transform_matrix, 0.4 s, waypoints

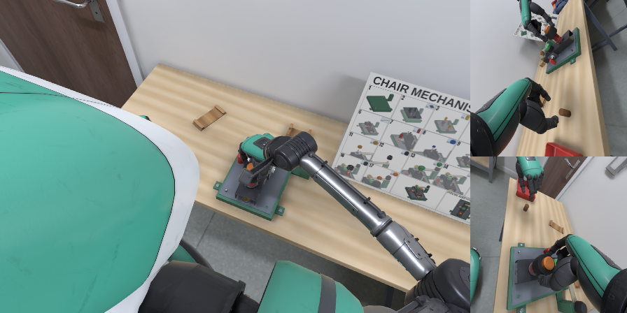R 408 -27 950, -1 0 -100, 53 85 -1, 28, tips 15 16 124, 16 75 125, 6 44 64, -9 41 57, -21 40 52. L 384 261 910, 34 -1 -94, -47 86 -18, 23, tips 15 -20 124, 15 -73 125, 6 -43 74, -10 -40 66, -22 -39 60. Base. Camera 9 -166 1664, 49 23 -84, 41 -91 -1
right matrix: -0.850 0.527 -0.010 0.408 0.527 0.850 0.000 -0.027 0.009 -0.005 -1.000 0.950; gripper: 0.028; thumb: 0.015 0.016 0.124; index: 0.016 0.075 0.125; middle: 0.006 0.044 0.064; ring: -0.009 0.041 0.057; little: -0.021 0.040 0.052
left matrix: -0.814 -0.473 0.337 0.384 -0.504 0.864 -0.006 0.261 -0.289 -0.175 -0.941 0.910; gripper: 0.023; thumb: 0.015 -0.020 0.124; index: 0.015 -0.073 0.125; middle: 0.006 -0.043 0.074; ring: -0.010 -0.040 0.066; little: -0.022 -0.039 0.060
base: 0.000 0.000 0.000

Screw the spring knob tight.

right matrix: -0.145 0.989 -0.006 0.407 0.989 0.145 0.007 -0.029 0.008 -0.004 -1.000 0.950; gripper: 0.013; thumb: 0.017 0.034 0.121; index: 0.018 0.057 0.121; middle: 0.006 0.045 0.062; ring: -0.010 0.042 0.056; little: -0.021 0.040 0.051
left matrix: -0.814 -0.473 0.338 0.383 -0.504 0.864 -0.006 0.262 -0.289 -0.175 -0.941 0.910; ring: -0.009 -0.040 0.066
